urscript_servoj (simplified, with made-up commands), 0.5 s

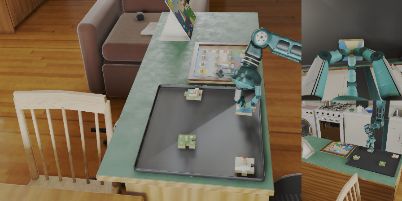R joints 24 -10 114 36 -88 116, 347 -48 41, 0 0 -100, -72 -69 0, 7, tips 0 -12 152, 10 6 152, -11 6 152. Torso joints 748. Base. Camera 618 1096 879, 5 -82 -57, -100 0 -7
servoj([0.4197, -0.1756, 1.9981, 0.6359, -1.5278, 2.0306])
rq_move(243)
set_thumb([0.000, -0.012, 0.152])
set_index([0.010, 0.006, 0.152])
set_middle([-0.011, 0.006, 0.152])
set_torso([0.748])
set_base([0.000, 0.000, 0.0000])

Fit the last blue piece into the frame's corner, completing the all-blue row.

servoj([0.5095, 0.0079, 1.9432, 0.5734, -1.5555, 2.2144])
rq_move(255)
set_thumb([0.000, -0.005, 0.148])
set_index([0.000, 0.000, 0.147])
set_middle([-0.002, 0.001, 0.146])
set_base([0.000, 0.000, -0.0004])
